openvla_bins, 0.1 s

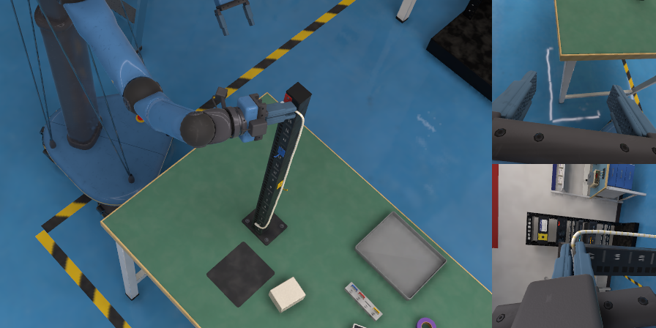R 97 -121 1533, 90 -21 38, -9 76 64, 7. L -26 -485 2395, 33 91 26, -86 40 -32, 94. Base. Camera 2062, 10 -47 -88

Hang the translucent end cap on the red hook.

129 128 129 129 128 127 0 128 128 128 128 128 128 255 128 128 128
